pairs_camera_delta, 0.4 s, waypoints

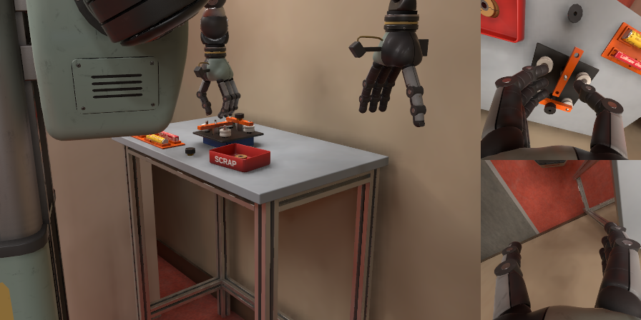R 292 -94 914, 1 96 28, -29 -26 92, 126, tips 0 -75 145, 23 74 147, 0 74 147, -23 74 147. L -65 -140 1352, 2 96 28, -84 -14 53, 40, tips 0 30 145, 23 -27 147, 0 -28 147, -23 -27 146. Base. Camera 353, -1 -96 -28

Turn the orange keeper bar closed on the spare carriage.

R: position x=+0 y=+0 z=+0 rotation rx=-0.1 ry=+0.0 rz=+0.0 | L: position x=-6 y=+22 z=+14 rotation rx=+0.4 ry=+19.0 rz=+5.5 grip=-1 thumb thumb_x=+0 thumb_y=+0 thumb_z=+0 index index_x=+0 index_y=+0 index_z=+0 middle middle_x=+0 middle_y=+1 middle_z=+0 ring ring_x=+0 ring_y=+0 ring_z=+0 | base forward=+0 left=+0 turn_left=+0.0
